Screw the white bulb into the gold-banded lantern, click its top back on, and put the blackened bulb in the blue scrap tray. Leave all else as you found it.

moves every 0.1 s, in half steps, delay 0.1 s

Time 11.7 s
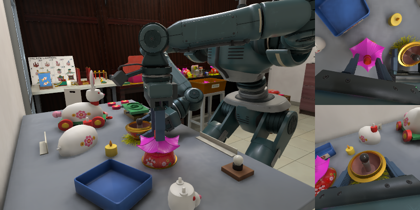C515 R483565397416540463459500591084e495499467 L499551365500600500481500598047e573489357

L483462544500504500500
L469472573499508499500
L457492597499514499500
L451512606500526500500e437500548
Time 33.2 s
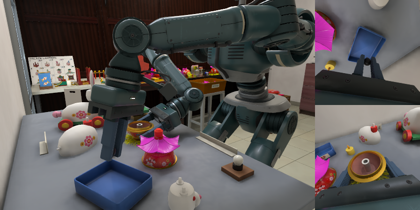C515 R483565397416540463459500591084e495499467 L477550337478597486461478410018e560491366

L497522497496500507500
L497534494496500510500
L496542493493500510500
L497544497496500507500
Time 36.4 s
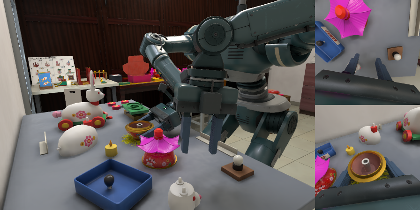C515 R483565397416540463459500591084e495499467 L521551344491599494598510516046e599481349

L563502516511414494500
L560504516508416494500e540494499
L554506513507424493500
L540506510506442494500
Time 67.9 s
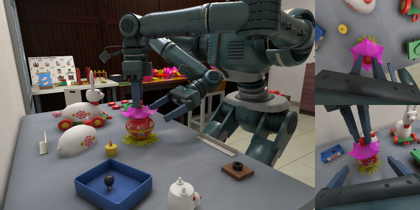C515 R500552404416540463459500591110e496490466 L484541397500600500512500599032e555487372

L500500500500500500512
L500494500
L500484500
L500468500
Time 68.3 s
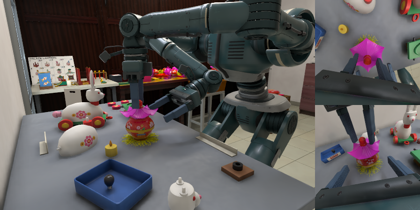C515 R500552404416540463459500591110e496490466 L484541397500600500512500599051e555487372

L500452500
L499438501
L500436500
L500450500
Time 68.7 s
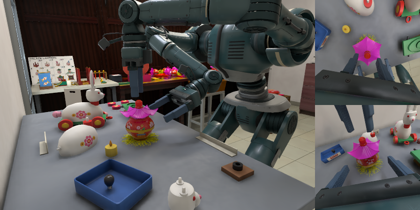C515 R500552404416540463459500591110e496490466 L484533397500600500512500599051e555482373

L500466500
L500484500
hold
hold
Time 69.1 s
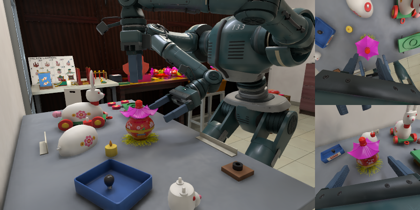C515 R500552404416540463459500591110e496490466 L484523397500600500512500599051e555478374

hold
hold
hold
hold
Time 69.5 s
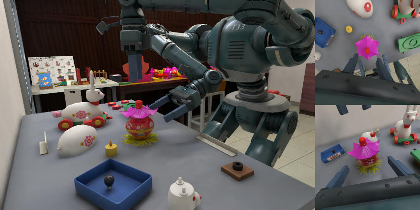C515 R500552404416540463459500591110e496490466 L484523397500600500512500599051e555478374

hold
hold
hold
hold
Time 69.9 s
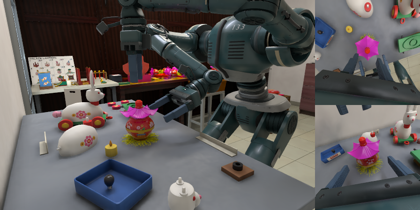C515 R500552404416540463459500591110e496490466 L484523397500600500512500599051e555478374

done
